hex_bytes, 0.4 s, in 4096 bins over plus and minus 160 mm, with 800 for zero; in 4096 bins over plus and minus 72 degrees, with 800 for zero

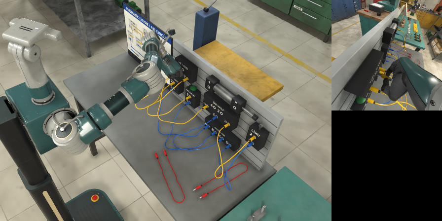R 59 1003 1143, 26 92 29, 60 9 -80, 0, tips 19 35 106, 19 55 108, 7 45 62, -10 44 55, -22 42 51. Base. Camera 1277, 0 74 67, 100 0 0

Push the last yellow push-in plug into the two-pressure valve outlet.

8327FF821800800800FFF8017CD81A7F383381980080080080080080080B8017FF800800800
